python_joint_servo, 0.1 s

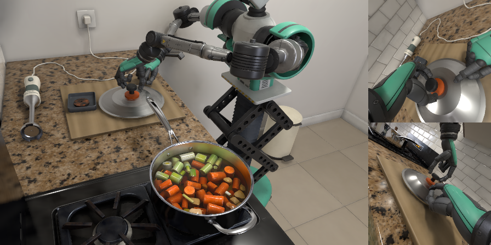R joints 46 76 -60 133 -147 23 -141, 454 -118 926, 35 30 -89, 68 57 46, 0, tips 33 78 95, 29 110 121, 5 40 64, -10 37 59, -22 37 54. L joints 110 29 -101 97 79 -53 37, 539 -27 996, 0 0 -100, -79 61 1, 47, tips 15 -16 124, 24 -77 125, 6 -78 125, -10 -41 66, -21 -39 59. Torso joints 249. Base. Camera 800 932 1521, -38 -73 -57, -91 42 7
right.servo_j([0.795, 1.320, -1.042, 2.314, -2.562, 0.408, -2.454])
right.gripper.move(0.000)
right.move_thumb(0.033, 0.078, 0.095)
right.move_index(0.029, 0.110, 0.121)
right.move_middle(0.005, 0.040, 0.064)
right.move_ring(-0.010, 0.037, 0.059)
right.move_little(-0.022, 0.037, 0.054)
left.servo_j([1.912, 0.499, -1.763, 1.689, 1.381, -0.923, 0.652])
left.gripper.move(0.047)
left.move_thumb(0.015, -0.016, 0.124)
left.move_index(0.024, -0.077, 0.125)
left.move_middle(0.006, -0.078, 0.125)
left.move_ring(-0.010, -0.041, 0.066)
left.move_little(-0.021, -0.039, 0.059)
torso.move(0.249)
base.move(0.000, 0.000, 0.000)

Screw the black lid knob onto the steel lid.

right.servo_j([0.800, 1.318, -1.047, 2.312, -2.552, 0.414, -2.464])
right.move_thumb(0.033, 0.079, 0.094)
right.move_index(0.029, 0.106, 0.123)
right.move_little(-0.022, 0.037, 0.055)
left.servo_j([1.958, 0.400, -1.800, 1.709, 1.195, -1.143, 1.230])
left.gripper.move(0.048)
left.move_thumb(0.015, -0.015, 0.124)
left.move_index(0.024, -0.078, 0.125)
